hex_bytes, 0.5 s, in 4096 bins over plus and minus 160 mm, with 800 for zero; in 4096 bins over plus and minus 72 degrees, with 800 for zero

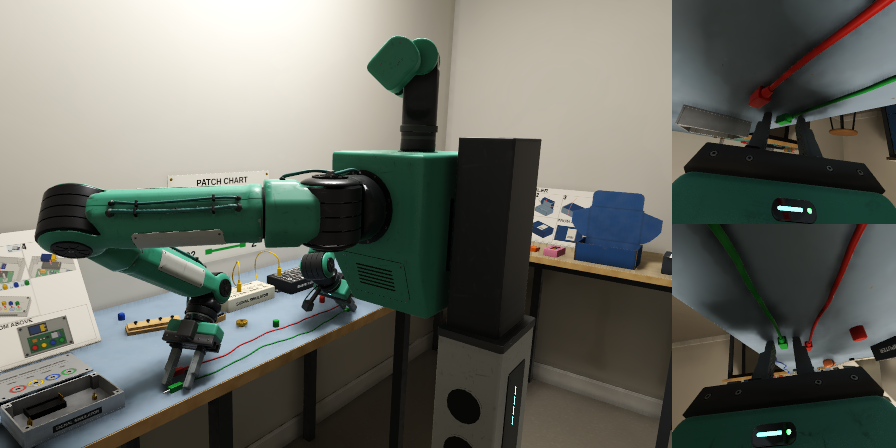R 48 488 1315, 43 72 55, -79 0 61, 26. L -302 489 866, -15 70 -70, 98 0 -21, 36. Base. Camera 504, 0 18 98, 100 -3 0

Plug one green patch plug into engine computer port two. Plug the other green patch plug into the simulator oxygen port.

8047FD7FB800800800FFF8017F58047FE7FD801FFF800800800
